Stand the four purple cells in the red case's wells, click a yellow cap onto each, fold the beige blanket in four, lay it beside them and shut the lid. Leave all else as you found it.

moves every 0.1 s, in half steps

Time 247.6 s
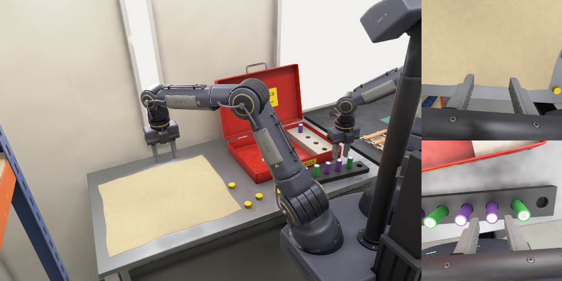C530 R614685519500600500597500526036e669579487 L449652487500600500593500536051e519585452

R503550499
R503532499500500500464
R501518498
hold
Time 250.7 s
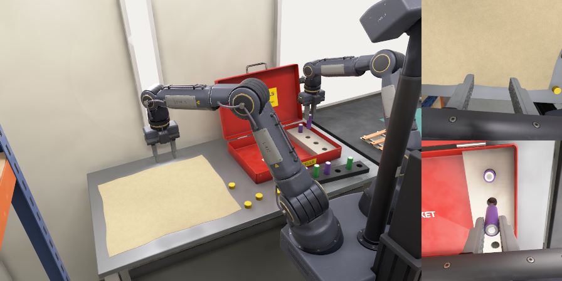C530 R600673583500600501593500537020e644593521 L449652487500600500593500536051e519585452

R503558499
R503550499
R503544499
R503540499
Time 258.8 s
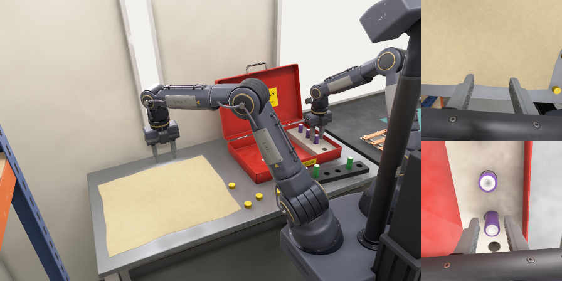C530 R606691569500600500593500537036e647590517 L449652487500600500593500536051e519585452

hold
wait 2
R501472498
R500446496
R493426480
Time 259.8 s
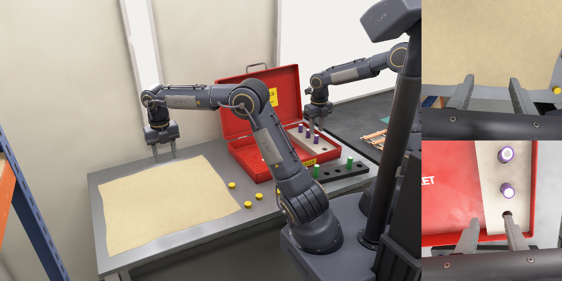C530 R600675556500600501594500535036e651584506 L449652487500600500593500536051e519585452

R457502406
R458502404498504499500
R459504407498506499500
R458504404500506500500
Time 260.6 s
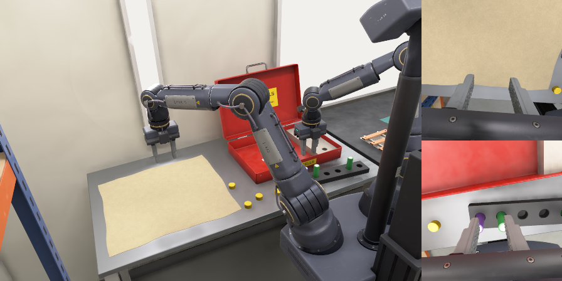C530 R581677517501600501596499527036e646579497 L449652487500600500593500536051e519585452

R475502439497502501500
R486502464497502501500
hold
hold
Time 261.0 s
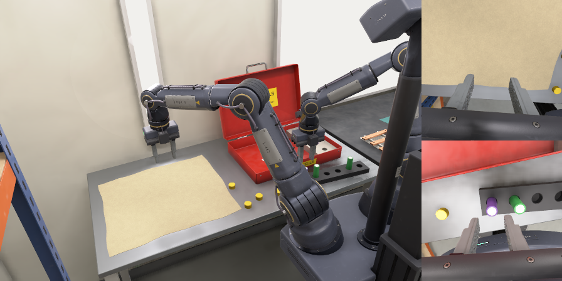C530 R577677509501600500597499526036e644579495 L449652487500600500593500536051e519585452

hold
hold
R502514501
R502532501
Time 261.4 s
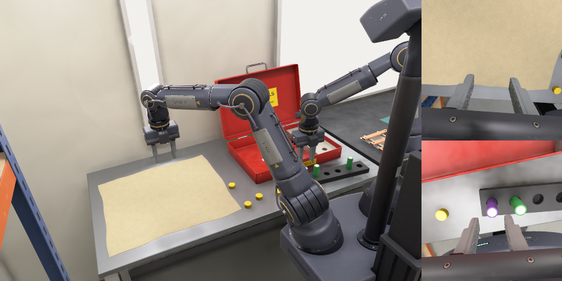C530 R577679509500600500597500526036e643579496 L449652487500600500593500536051e519585452

R502552501
R502562501501500503500
R504550500
R504532500500500500464
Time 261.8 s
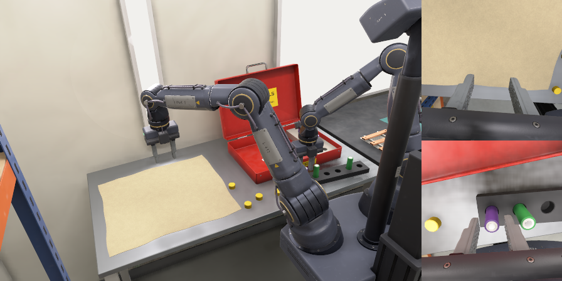C530 R578690509500600500597500526036e638581499 L449652487500600500593500536051e519585452

R503516499500500500500
R500508500
hold
hold
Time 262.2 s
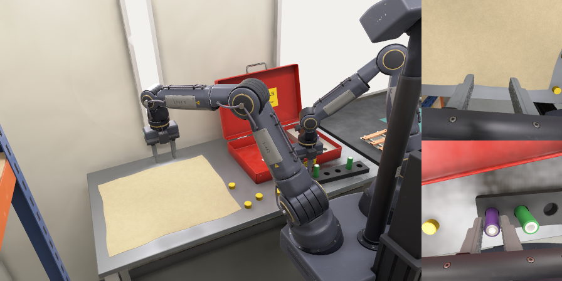C530 R577692509500600500597500526021e636582499 L449652487500600500593500536051e519585452

R503498499
hold
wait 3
R503470499
R504438500
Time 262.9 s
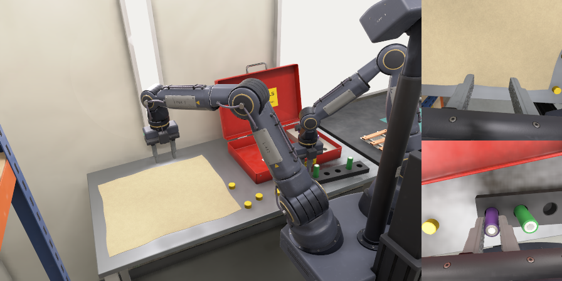C530 R578690509500600500597500526020e637581499 L449652487500600500593500536051e519585452

R510410508
R520404521500498500500
R539422548500496500500
R556454571500494500500
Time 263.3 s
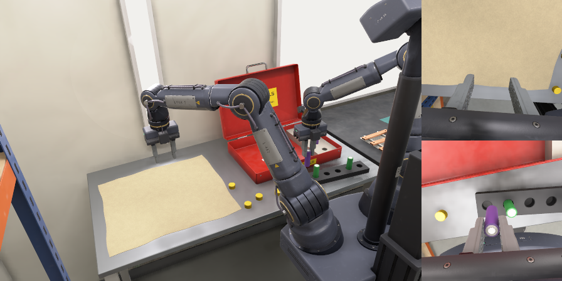C530 R581672514499600500596501528020e649579494 L449652487500600500593500536051e519585452

R565482586500494500500
R570496590501494498500
R568502589501494498500
R567502591500494500500
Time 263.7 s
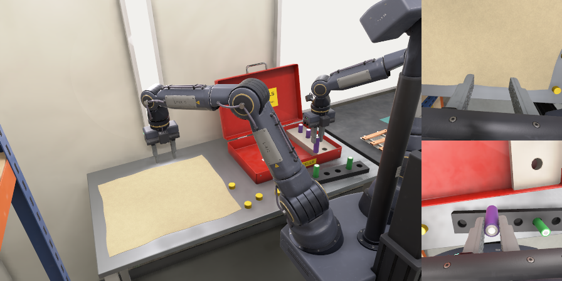C530 R595670532500600500595500532020e656579496 L449652487500600500593500536051e519585452

R569504592500494500500
R567504586500494500500
R559502575503494499500
R546502559
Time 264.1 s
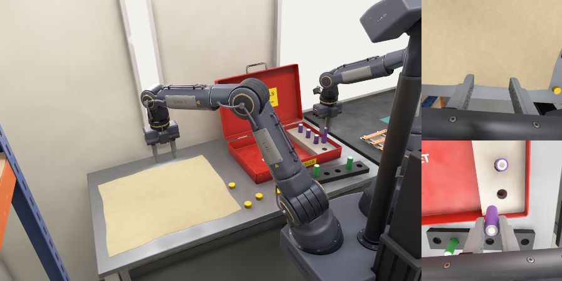C530 R608671551500600500593501536020e659581500 L449652487500600500593500536051e519585452

R524500531
R509500510500500500500
hold
hold
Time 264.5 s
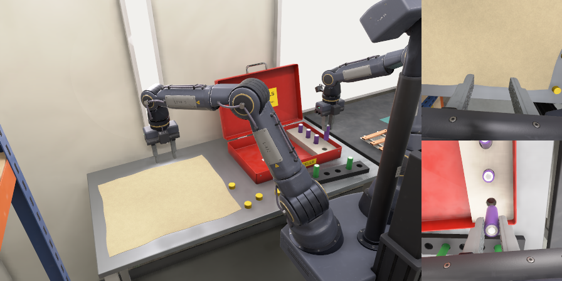C530 R611672555500600500593500537020e659582501 L449652487500600500593500536051e519585452

R500522496
R500546496
R501554498
R501550498
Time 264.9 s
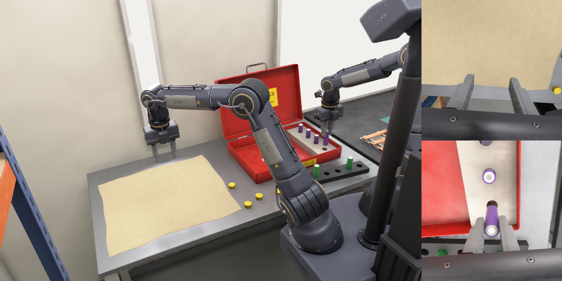C530 R611679555500600500593500537020e657583504 L449652487500600500593500536051e519585452

R501544498
R501538498
R503534499
R503532499500500500516
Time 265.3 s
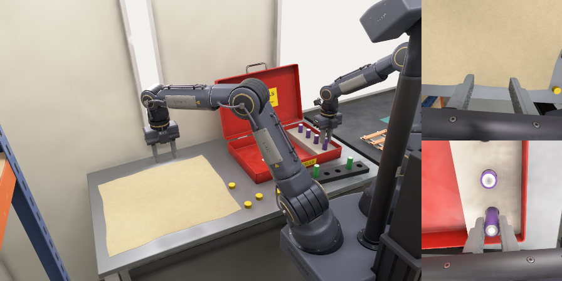C530 R611688555500600500593500537020e654584507 L449652487500600500593500536051e519585452

R501520498
R501508498
hold
hold
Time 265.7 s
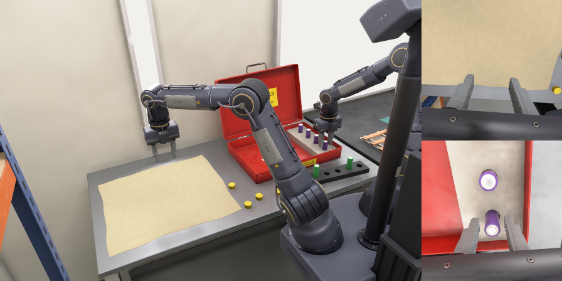C530 R611691555500600500593500537036e653585509 L449652487500600500593500536051e519585452

hold
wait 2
R501470498
R496440494
R476428473
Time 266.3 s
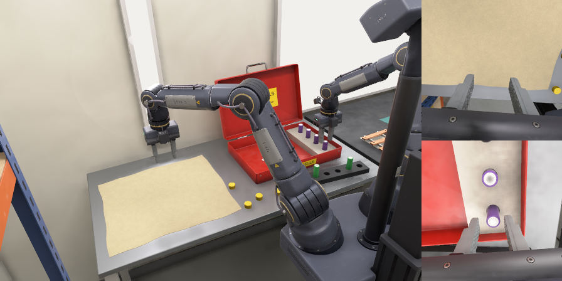C530 R610683554500600500593500537036e655584506 L449652487500600500593500536051e519585452

R453436451500500500506
R434460433
R425486423
R420500419
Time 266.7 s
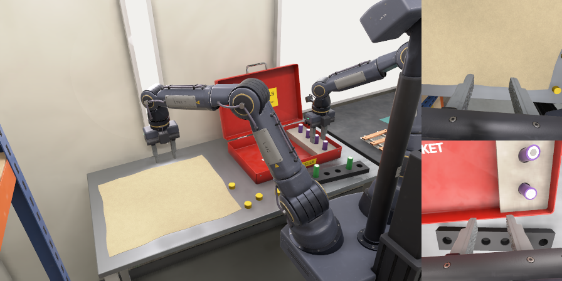C530 R596677540500600500593500537042e653581501 L449652487500600500593500536051e519585452

R419502421
R420502419
R421502417
R418502418
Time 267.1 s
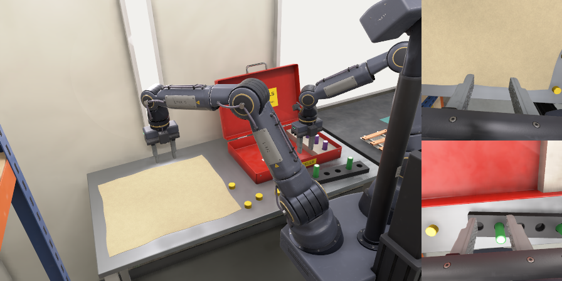C530 R579677523500600500593499537042e644581500 L449652487500600500593500536051e519585452

R418502418
R420502419
R422504420
R423512423
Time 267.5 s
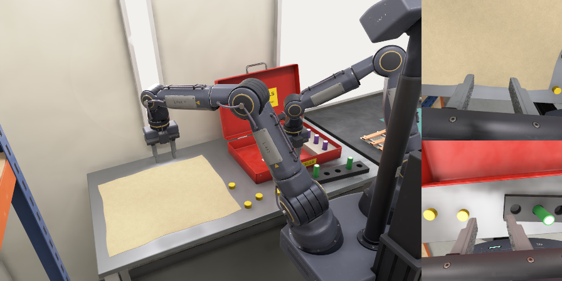C530 R561678507501600500593499537042e631582498 L449652487500600500593500536051e519585452

R426522426
R442534441
R459540456
R482528480
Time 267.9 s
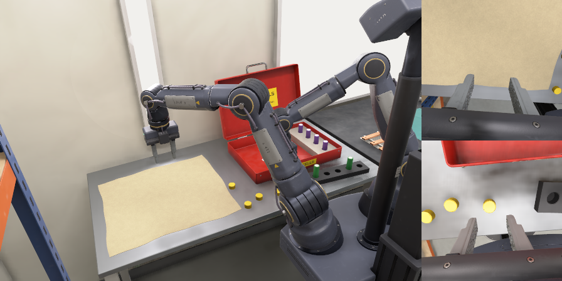C530 R550685496501600500593499537042e617585495 L449652487500600500593500536051e519585452

hold
hold
hold
hold
hold
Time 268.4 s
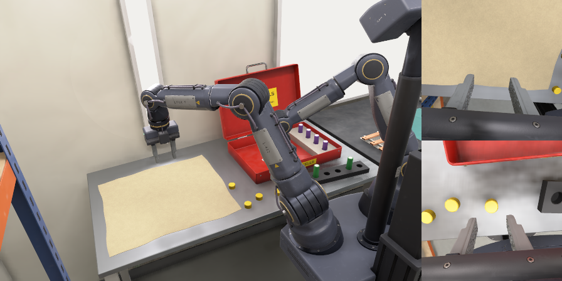C530 R550686495500600500593500537042e616586495 L449652487500600500593500536051e519585452

R503518499
R502542501
R502566501
R502576501
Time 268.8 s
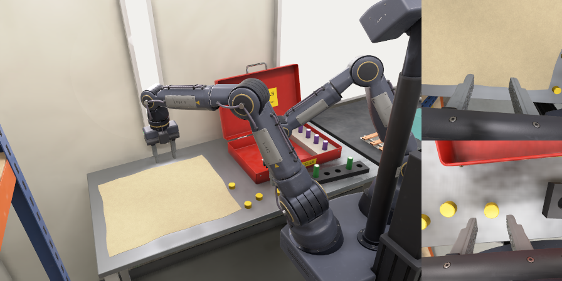C530 R549694496500600500593500537042e612588496 L449652487500600500593500536051e519585452

R503564499
R503540499501500503460
R503520499501500503460
R503508499500500500460
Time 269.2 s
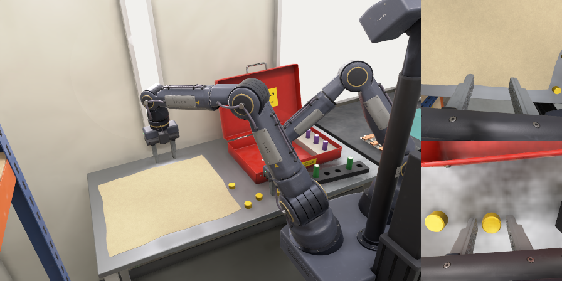C530 R550704496500600500593500537042e607591496 L449652487500600500593500536051e519585452

hold
hold
R501498498500500500472
hold
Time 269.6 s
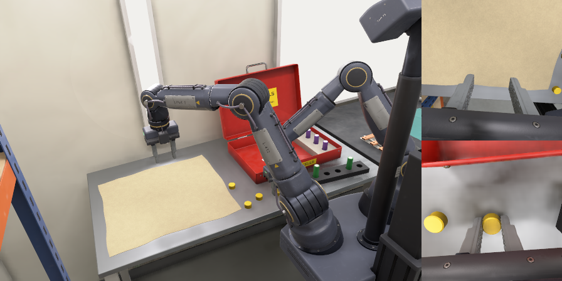C530 R549704496500600500593500537025e607592497 L449652487500600500593500536051e519585452

hold
hold
R504468500
R504434500
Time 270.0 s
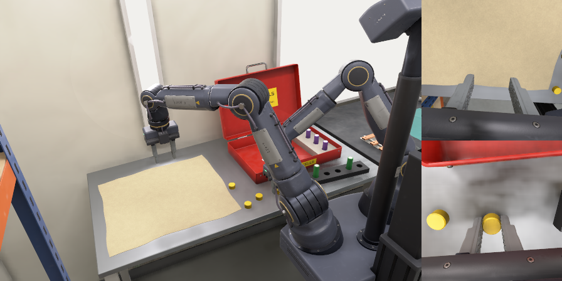C530 R550700496500600500593500537025e608591496 L449652487500600500593500536051e519585452

R502404501
R503394503
R512390520
R523404541500500500500
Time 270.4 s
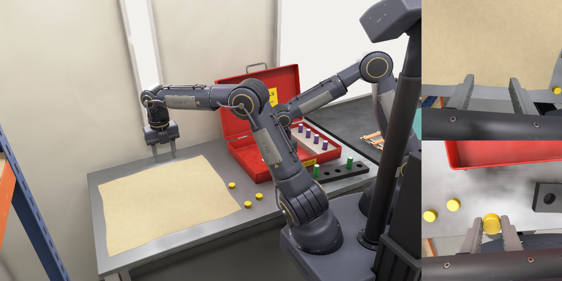C530 R551679498500600500593500537025e619584494 L449652487500600500593500536051e519585452

R535438570
R543470592
R548492603e537504538
R550498608
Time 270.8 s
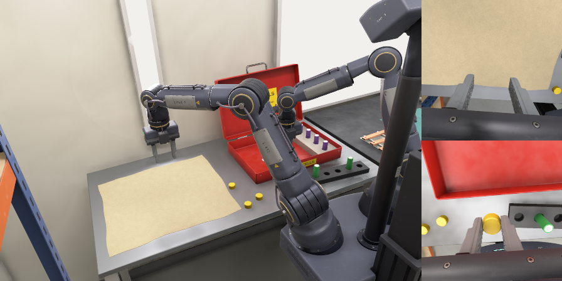C530 R559673518500600500593500537025e629583499 L449652487500600500593500536051e519585452

R551500606
R549500605
R549500605
R550500608
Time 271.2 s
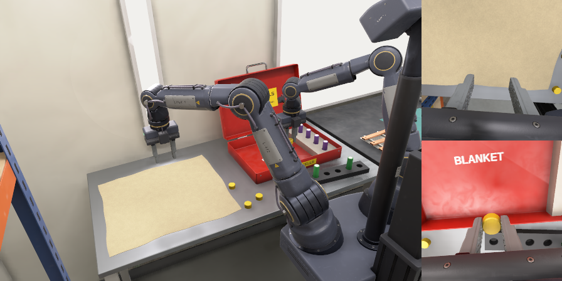C530 R569673540500600500593500537025e634585506 L449652487500600500593500536051e519585452

R551502606
R550502603
R550500603
R549498605
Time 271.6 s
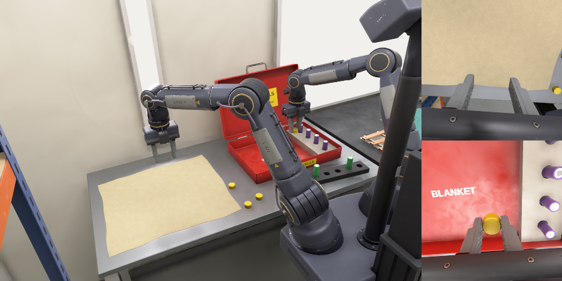C530 R579673562500600500593500537025e637589514 L449652487500600500593500536051e519585452

R550500608
R551500606
R549500605
R546500602
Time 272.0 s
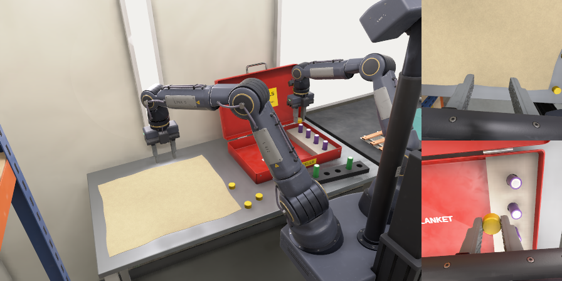C530 R589673585500600500593500537025e637596524 L449652487500600500593500536051e519585452

R541502587
R535500570
R520498538
R508498514
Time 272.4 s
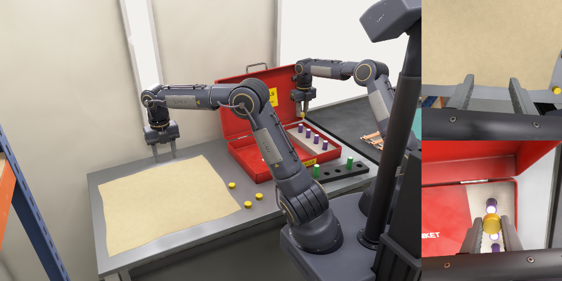C530 R595674597500600500593500537025e636604531 L449652487500600500593500536051e519585452

hold
hold
R501520496
R500540494
R500550494
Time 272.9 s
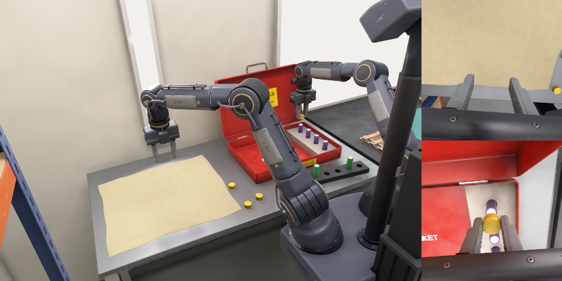C530 R595678597500600500593500537025e636604531 L449652487500600500593500536051e519585452

R501548496
R501538498
R501528498
R501522498
